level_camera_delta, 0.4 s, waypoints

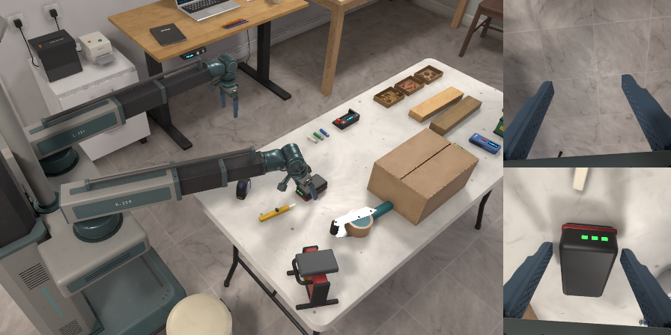R 199 1168 1043, 30 93 24, -62 0 78, 80. L -97 1186 1535, 0 100 0, -62 0 78, 80. Camera 1938, 0 71 70, 100 0 0

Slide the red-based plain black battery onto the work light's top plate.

R522506518495500506500 L500500500500500500500
